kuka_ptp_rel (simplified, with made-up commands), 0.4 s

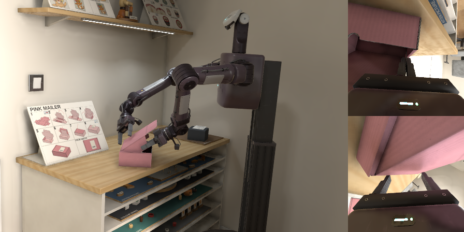R joints 79 18 -118 46 -20 52 110, 620 -28 102, -7 76 -64, -58 50 65, 85. L joints 88 30 -140 113 -1 -72 138, 509 120 101, 84 2 -54, -7 100 -7, 2. Torso joints 771. Base. Camera 423 1802 569, -3 -98 -18, -100 2 7

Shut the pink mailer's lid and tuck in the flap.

R: PTP_REL {A1 -0.84, A2 0.39, A3 0.22, A4 0.67, A5 0.22, A6 -0.87, A7 -0.54}
L: PTP_REL {A1 0.22, A2 -0.15, A3 -0.27, A4 0.12, A5 0.07, A6 -0.13, A7 -0.10}
L: GRIP(18.3)
